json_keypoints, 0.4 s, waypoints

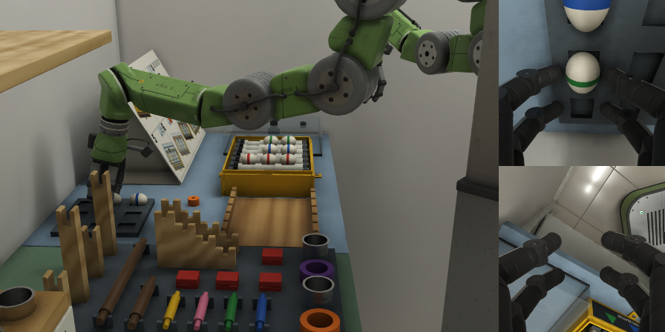R 450 -331 988, 0 0 -100, -97 24 0, 34, tips 18 -25 147, 18 25 147, -18 25 147, -18 -25 146. L 605 417 872, 16 15 -97, -68 73 0, 35, tips 19 25 146, 18 -26 147, -18 -25 146, -18 25 146. Base. Camera -457 1001 1363, 67 -65 -34, -70 -71 -2
{"right": {"points": [450.2, -331.0, 1108.2, 476.2, -337.8, 988.1, 423.6, -324.9, 988.2], "thumb": [18.4, -25.2, 147.0], "index": [18.4, 25.0, 146.9], "middle": [-18.4, 24.8, 146.5], "ring": [-18.4, -25.0, 146.4]}, "left": {"points": [585.3, 399.2, 988.9, 586.2, 437.5, 871.9, 623.8, 397.4, 872.0], "thumb": [18.5, 25.2, 146.5], "index": [18.4, -25.8, 146.6], "middle": [-18.4, -24.7, 146.2], "ring": [-18.4, 25.1, 146.4]}, "base": [0.0, 0.0, 0.000]}

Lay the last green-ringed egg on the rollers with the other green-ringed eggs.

{"right": {"points": [450.3, -331.0, 1108.2, 476.3, -337.8, 988.1, 423.6, -324.8, 988.2], "thumb": [18.4, -25.3, 147.0], "index": [18.4, 25.1, 146.9], "middle": [-18.4, 25.4, 146.5], "ring": [-18.4, -25.1, 146.4]}, "left": {"points": [585.5, 399.0, 989.0, 594.2, 429.0, 872.0, 616.3, 405.5, 872.1], "thumb": [18.5, 18.1, 146.4], "index": [18.4, -18.5, 146.6], "middle": [-18.4, -19.2, 146.2], "ring": [-18.4, 18.4, 146.4]}, "base": [0.0, 0.1, 0.000]}
